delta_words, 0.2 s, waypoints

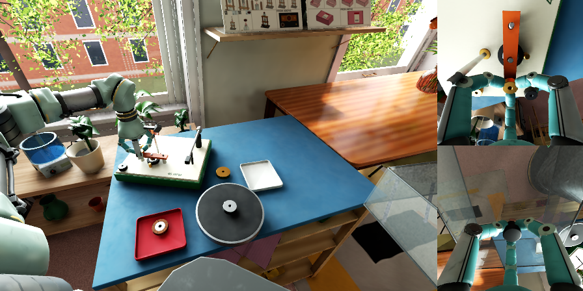R 455 231 119, 0 100 0, -91 0 41, 15, tips 0 -13 144, 14 10 144, -13 10 145. L -284 454 529, 0 100 0, 40 0 -92, 20, tips 0 18 132, 16 -9 132, -16 -9 132. Base. Head 24 38. Camera 533, 0 62 79, 100 0 0

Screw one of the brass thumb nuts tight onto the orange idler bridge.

R up 2 tipaway 0 open 26t503528480i453475438m545477447 L right 0 tipaway 0 close 15t500498499i497502498m504501498 B500500500
